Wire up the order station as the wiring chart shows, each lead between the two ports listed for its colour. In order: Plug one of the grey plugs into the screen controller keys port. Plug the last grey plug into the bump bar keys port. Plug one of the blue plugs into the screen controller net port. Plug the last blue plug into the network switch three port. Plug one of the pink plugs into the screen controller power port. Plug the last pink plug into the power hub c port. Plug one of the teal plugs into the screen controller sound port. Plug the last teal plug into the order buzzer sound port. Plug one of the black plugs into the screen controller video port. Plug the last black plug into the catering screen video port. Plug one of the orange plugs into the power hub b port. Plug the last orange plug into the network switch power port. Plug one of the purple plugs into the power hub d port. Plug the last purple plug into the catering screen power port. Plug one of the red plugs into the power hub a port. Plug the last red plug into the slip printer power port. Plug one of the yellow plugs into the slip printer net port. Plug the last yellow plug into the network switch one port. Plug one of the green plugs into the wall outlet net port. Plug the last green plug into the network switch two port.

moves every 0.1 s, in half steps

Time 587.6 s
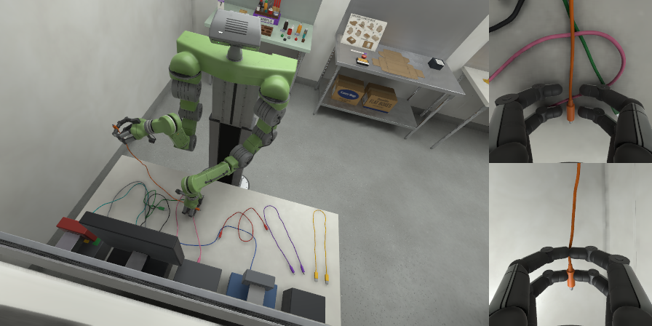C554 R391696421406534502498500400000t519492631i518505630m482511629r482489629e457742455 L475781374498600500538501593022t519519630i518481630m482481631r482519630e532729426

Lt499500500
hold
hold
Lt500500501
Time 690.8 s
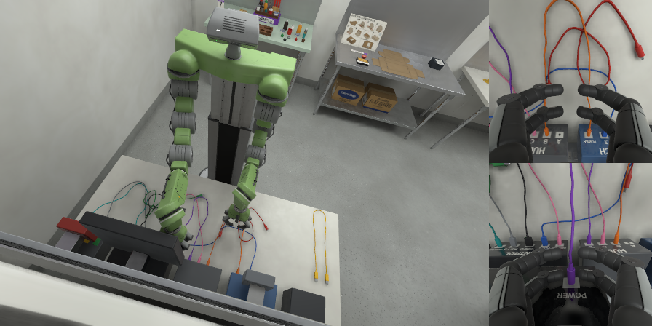C554 R466738318498600491597500476019t518482630i518517630m482517630r482482631e463697397 L529755346498599489597500476019t519517631i518483630m482482630r482517631e548720423

R502474514 L498498504
R503468525
R512472558 L497496508
R520482591 L496496514498500500500
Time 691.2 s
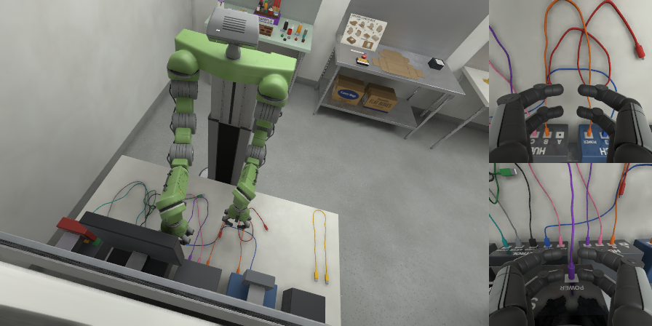C554 R468732323498600491597500477018t518483630i518517630m482517630r482483631e464699401 L528755347498599490597500476019t519517631i518483630m482482630r482517631e548720424

R523492605 L494496517
R519498605 L494494517496500502500
R502510605502492502500 L492494517
R478524604502478504500 L492496519496502502500
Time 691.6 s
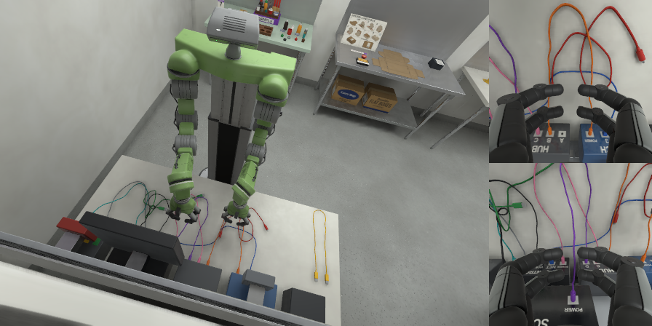C554 R471732345498599490598500478018t518483630i518517630m482517630r482483631e465704420 L527754350497599487597500476019t519517631i518483630m482482630r482517631e548721427

R449538597503464506500 L490496519
R426548584501456508500 L492496521498500500500
R417554573499452508500 L492494519496500500500
R414556569499450508500 L492496519
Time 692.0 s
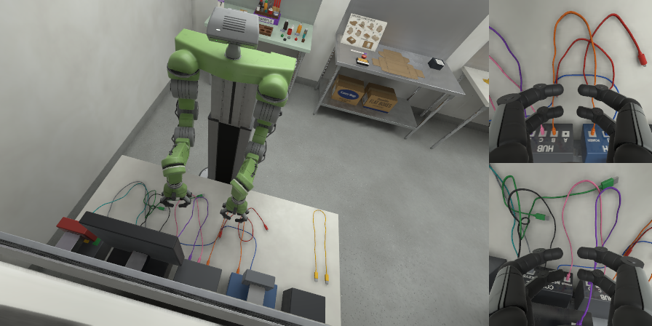C554 R458741363496599487600505508018t518483630i518517630m482517630r482483631e459714439 L525753354497599485597499476019t519517631i518483630m482482630r482517631e548722431

R416552567499452508500 L494498517498500502500
R420548564497454508500 L496498516498500502500
R436538553497464506500 L497498512
R458526538499476506500 L497498508
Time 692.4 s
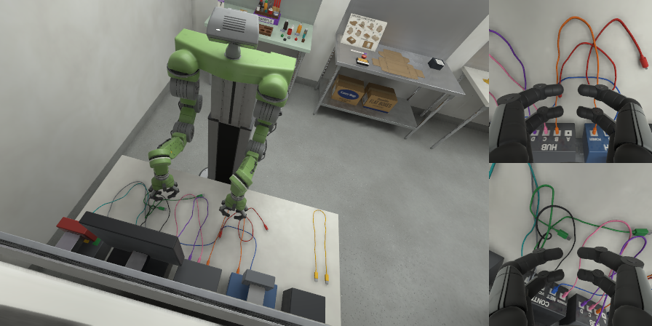C554 R441751375497599484592510539018t518483630i518517630m482517630r482483631e455722454 L524753357496599483597500475019t519517631i518483630m482482630r482517631e549723434

R478514520500488504500
hold
hold
R502498502500500500500
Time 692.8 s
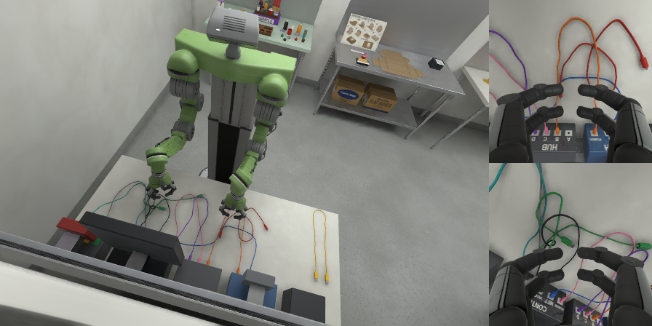C554 R438752377496598483589511544018t518483630i518517630m482517630r482483631e455723457 L524753357496599483597500475019t519517631i518483630m482482630r482517631e549723434

hold
hold
hold
hold
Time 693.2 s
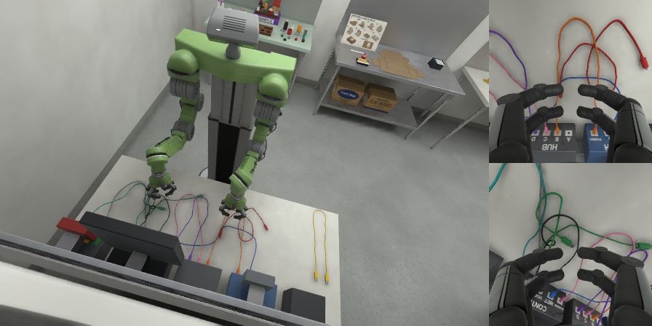C554 R438752377496598483589511544018t518483630i518517630m482517630r482483631e455723457 L524753357496599483597500475019t519517631i518483630m482482630r482517631e549723434

B500505500
B500515500
B500526500
R510498499 B500535500
